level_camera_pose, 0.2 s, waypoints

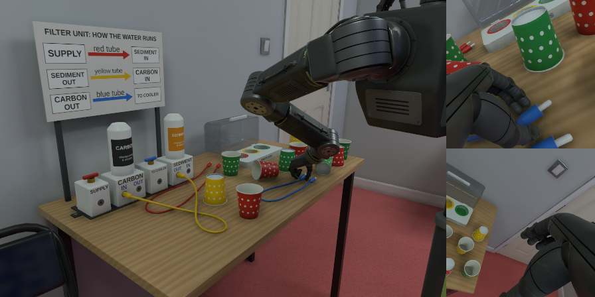R 580 -155 1180, 0 100 0, -54 0 84, 81, tips 13 -10 103, 18 89 104, 3 90 105, -11 90 102, -24 88 86. L 286 404 1069, 15 95 27, 77 6 -63, 23, tips 13 -21 105, 20 -57 105, 6 -56 106, -8 -33 56, -18 -33 50. Base. Camera 418, 0 27 96, 100 -1 0
R645461545500600500446500584081t500500500i500500500m500500500r500500500l500500500 L571601517515595527577506437023t500500500i500500500m500500500r500500500l500500500 B500500500

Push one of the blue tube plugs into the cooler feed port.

L571601517514595527577506437011t499493500i500506500m500505500
